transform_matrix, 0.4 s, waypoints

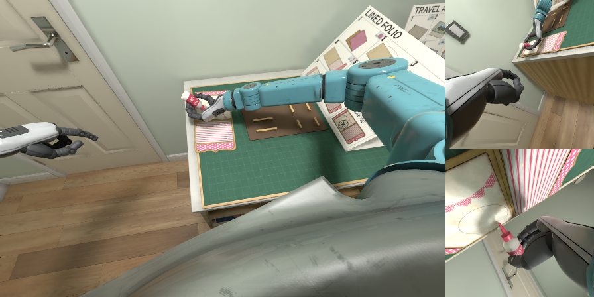R 596 -121 81, 90 42 -10, -41 78 -48, 29, tips 14 23 125, 21 67 126, 4 67 125. L 471 237 158, 3 -3 -100, -64 76 -4, 0, tips 32 -78 94, 29 -110 121, 5 -40 64. Base. Camera 134 -28 532, 46 -21 -86, -41 -91 0
right matrix: 0.125 -0.408 0.904 0.596 -0.473 0.777 0.416 -0.121 -0.872 -0.480 -0.096 0.081; gripper: 0.029; thumb: 0.014 0.023 0.125; index: 0.021 0.067 0.126; middle: 0.004 0.067 0.125
left matrix: -0.764 -0.645 0.028 0.471 -0.645 0.763 -0.032 0.237 -0.001 -0.043 -0.999 0.158; gripper: 0.000; thumb: 0.032 -0.078 0.094; index: 0.029 -0.110 0.121; middle: 0.005 -0.040 0.064
base: 0.000 0.000 0.000

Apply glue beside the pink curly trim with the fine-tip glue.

right matrix: 0.125 -0.412 0.903 0.594 -0.485 0.768 0.418 -0.117 -0.865 -0.490 -0.103 0.067; gripper: 0.014; thumb: 0.015 0.033 0.123; index: 0.021 0.061 0.125; middle: 0.005 0.063 0.124
